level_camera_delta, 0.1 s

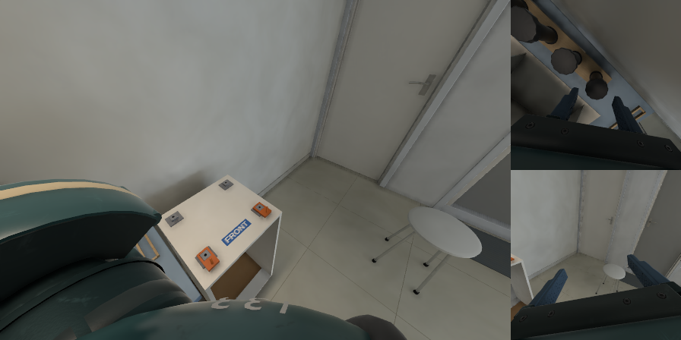R 474 267 -137, 33 12 94, 89 -38 -26, 110. L -702 451 268, 0 100 1, 20 -1 98, 62. Base. Head 33 39. Camera 1333, 0 63 78, 100 0 0

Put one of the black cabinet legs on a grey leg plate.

R500500500 L497529499500500500500
